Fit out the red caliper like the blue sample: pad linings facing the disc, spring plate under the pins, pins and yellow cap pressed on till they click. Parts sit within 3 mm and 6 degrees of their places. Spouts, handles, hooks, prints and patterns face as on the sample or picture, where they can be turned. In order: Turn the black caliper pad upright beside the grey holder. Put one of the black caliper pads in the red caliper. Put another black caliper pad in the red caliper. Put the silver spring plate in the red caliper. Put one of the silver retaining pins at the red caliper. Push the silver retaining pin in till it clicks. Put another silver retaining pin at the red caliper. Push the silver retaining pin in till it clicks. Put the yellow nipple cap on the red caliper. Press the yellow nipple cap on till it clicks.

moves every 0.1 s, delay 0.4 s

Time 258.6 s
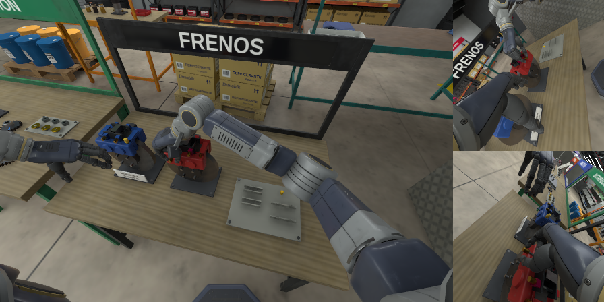C549 R456623346501600506403500523010t516529624i515565626m507543570r490541561l478540555e549593307 L398618330513598511408516466096t515512623i521394624m504394625r487393622l472396602e384598250 E500549

R491503489m500500501r500500502
R489501497m500500501
R492500504r500499501
R498499509l501499501
R502496511
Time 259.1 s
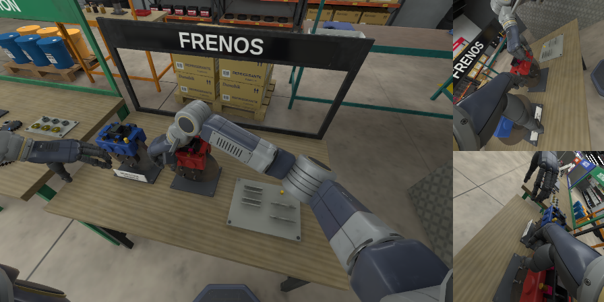C549 R453624338500600500403500523011t515529624i515565626m506544573r490541564l479539558e548595307 L398618330513598511408516466096t515512623i521394624m504394625r487393622l472396602e384598250 E500549

R504494513
R505495513
R505497514
R505499515t497500500
R506500517t493500500
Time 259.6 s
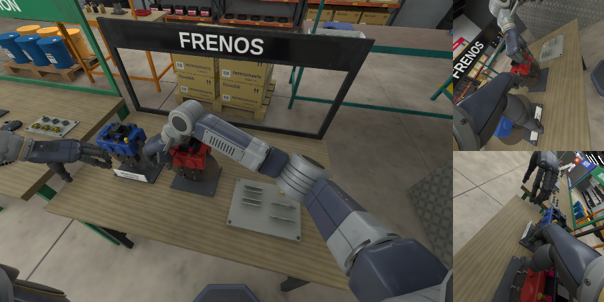C549 R450624341500600500403500523011t515529624i515565626m506544574r490540566l479539560e545593307 L398618330513598511408516466096t515512623i521394624m504394625r487393622l472396602e384598250 E500549

R507500520t490500500
R508500522
R508500522t487500500
R507500521t485500500
R507500520t483500499
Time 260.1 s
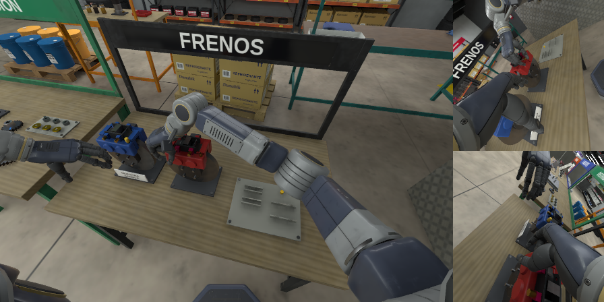C549 R451623348500600500403500522011t526528625i515565626m506544574r490540566l479539560e543591309 L398618330513598512408517466096t515512623i521394624m504394625r487393622l472396602e384598251 E500549

R507499519t482501499
R506500515501500500500t480502498
R507500513t477503498
Rt475504498
Rt473505498
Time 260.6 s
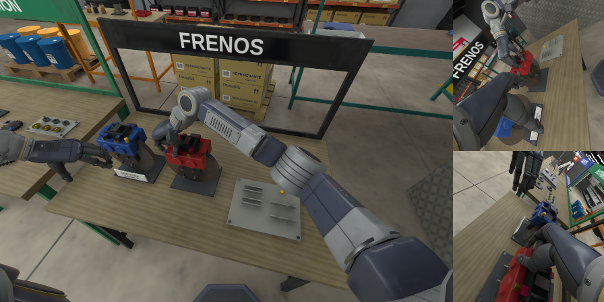C549 R453623356500600499403500523012t526527625i515565626m506544574r490540566l479539560e541588310 L398618330513598511408516466096t515512623i521394624m504394625r487393622l472396602e384598251 E500549

R506501510t473505497
R504501501t472505497e505499501
R503500491t470504496i500502500
R503498485t473503496
R506495481501500500500t479501496
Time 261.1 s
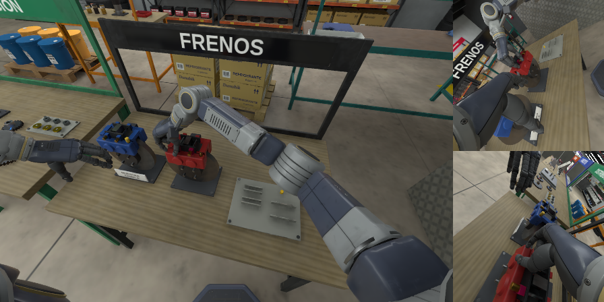C549 R453623357500600499403500523013t528526625i515565626m506544574r490540566l479539560e540587310 L398618331513598512408517466096t515512623i521394624m504394625r487393622l472396602e384598252 E500549

R517490475500503500500
R530486470500507500500t493497499
R541492469500511500500t508496502
R548498474500513500500t514497504e543519488
R551505482500514500500t516498503e543519484
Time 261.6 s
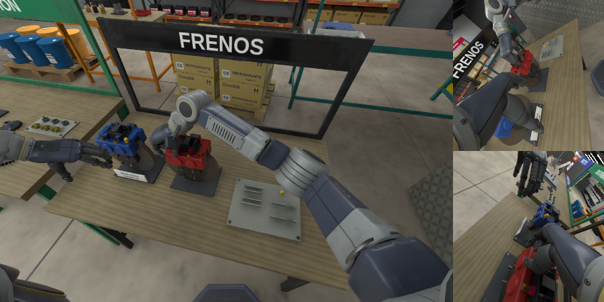C549 R453623349500600500403500524009t504531622i515567626m506544574r490540566l479539560e545590308 L398618330513598511408516466096t515512623i521394624m504394625r487393622l472396602e384598250 E500549

R552510488499514500500
R553514492499514499500t506500500
R553517496499514499500
R552519499500515500500
R551520501500515500500e527520464
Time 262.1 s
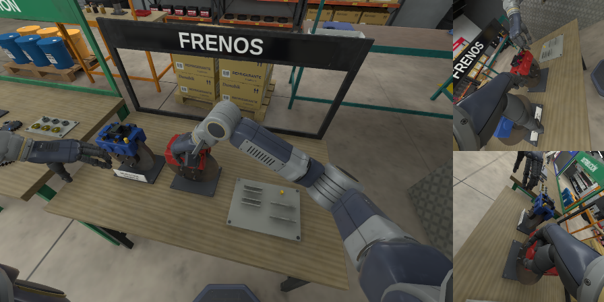C549 R474620336499600501410499543014t509526624i515567626m506544574r490540566l479539560e566600303 L398618330513598511408516466096t515512623i521394624m504394625r487393622l472396602e384598250 E500549

R550521503499514499500
R549523505500514499500
R547524506500514500500
R547525507500514500500
R547526508500514499500e506513465
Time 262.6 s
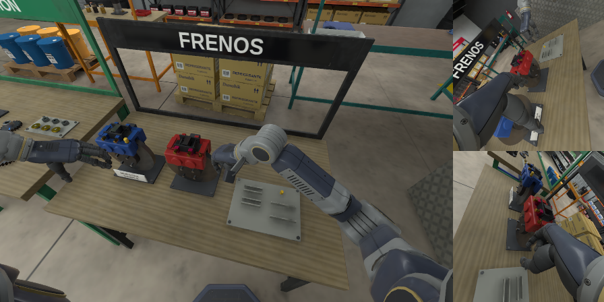C549 R502630335499600501425499566014t515527624i515567626m506544574r490540566l479539560e584613285 L398618330513598511408516466096t515512623i521394624m504394625r487393622l472396602e384598250 E500549

R546527508500514499500e503510468
R545528509500514500500e498510471
R544529510500514500500e495510475
R543531511500515499500e493508479
R542532511500514499500e493506484
